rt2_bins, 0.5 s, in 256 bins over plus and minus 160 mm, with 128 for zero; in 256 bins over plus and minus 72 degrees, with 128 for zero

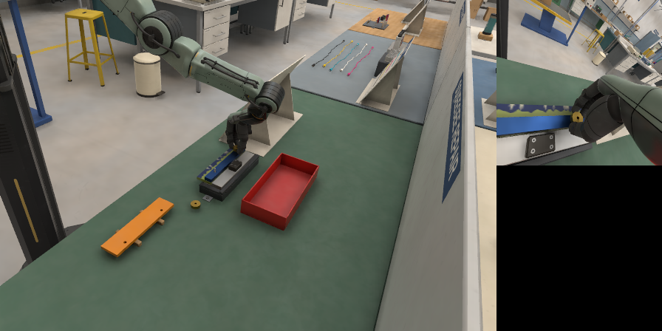R 555 -266 76, 0 0 -100, -8 100 0, 19, tips 20 36 149, 31 74 151, 8 75 149, -13 51 67. Base. Camera 118 -1179 712, 38 72 -57, 91 -41 10

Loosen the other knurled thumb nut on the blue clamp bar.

0 128 128 128 128 128 96 204 127 118 130 129 134 130 128 133 129 128 128 128 128 128 128
